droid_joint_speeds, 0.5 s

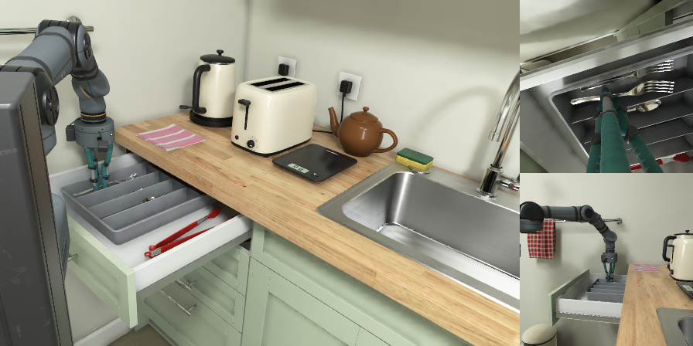R joints 12 -2 76 57 -14 55 -81, 687 -115 804, 0 1 -100, 83 -55 -1, 15. Torso joints 822. Base. Camera -445 -182 1407, 84 -31 -44, -31 -95 9

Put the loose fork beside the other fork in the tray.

[-0.01, 0.01, 0.13, -0.12, 0.00, -0.01, 0.01, 0.77, 0.000, 0.000, 0.000, 0.000]
